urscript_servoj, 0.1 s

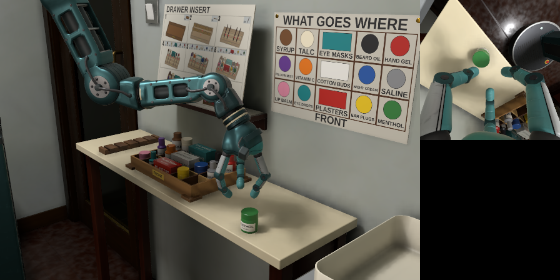R joints 40 17 81 -13 -60 -160, 418 -315 913, -1 1 -100, -53 85 1, 49, tips 0 -33 153, 28 16 152, -28 16 152. Torso joints 826. Base. Camera -54 -1131 1335, 41 86 -31, 90 -44 -1
servoj([0.7022, 0.2936, 1.4110, -0.2273, -1.0505, -2.7891])
rq_move(171)
set_thumb([0.000, -0.033, 0.153])
set_index([0.028, 0.016, 0.152])
set_middle([-0.028, 0.016, 0.152])
set_torso([0.826])
set_base([0.000, 0.000, 0.0000])

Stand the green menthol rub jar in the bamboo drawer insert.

servoj([0.7460, 0.3611, 1.2719, -0.2121, -0.9606, -2.8116])
set_thumb([0.000, -0.033, 0.152])
set_middle([-0.028, 0.016, 0.153])
